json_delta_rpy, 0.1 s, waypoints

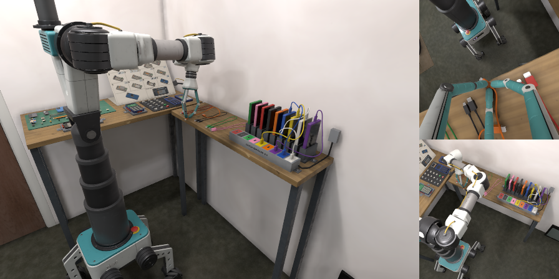R 524 61 864, -27 -15 -95, 83 46 -31, 8, tips 0 -11 199, 8 6 199, -9 5 199. Base. Camera -181 -922 1358, 58 66 -47, 75 -66 0

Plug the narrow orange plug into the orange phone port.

{"arm": {"position": {"x": -6.7, "y": -4.3, "z": -2.5}, "rotation": {"roll": -0.6, "pitch": -7.9, "yaw": 0.1}, "grip": 0.04, "thumb": {"thumb_x": 0.0, "thumb_y": 0.9, "thumb_z": 0.5}, "index": {"index_x": 0.4, "index_y": -0.6, "index_z": 0.0}, "middle": {"middle_x": 0.7, "middle_y": -0.7, "middle_z": 0.7}}, "base": {"forward": -0.2, "left": -0.2, "turn_left": 0.0}}
